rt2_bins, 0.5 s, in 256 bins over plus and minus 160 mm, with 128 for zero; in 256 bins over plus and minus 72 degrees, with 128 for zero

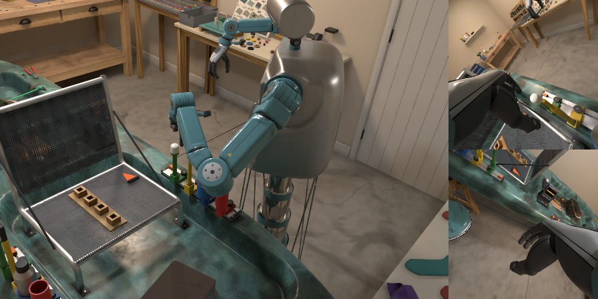R 363 -459 249, -24 -20 -95, 73 61 -31, 43, tips 15 18 125, 24 76 126, 6 76 125. L 382 153 251, 0 -3 -100, -56 83 -3, 41, tips 16 -4 125, 17 -77 109, 6 -44 75. Base. Camera -17 1386 1066, 15 -82 -55, -97 -22 6

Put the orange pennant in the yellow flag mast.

0 128 128 128 128 128 128 142 128 128 128 128 128 128 128 128 128 180 126 89 126 126 136 206 129 113 115 128 133 129 128 128 128 128 128 128
